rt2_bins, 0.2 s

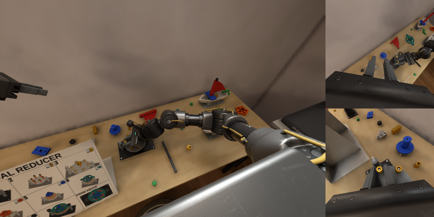R 494 42 77, 27 71 -65, 94 -35 1, 23. L 598 252 415, 41 -49 -77, -77 -64 0, 23. Base. Camera 123 -28 711, 62 -23 -75, -35 -94 0

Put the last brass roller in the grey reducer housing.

0 129 128 141 128 128 128 176 128 128 128 128 128 128 202 128 128 128
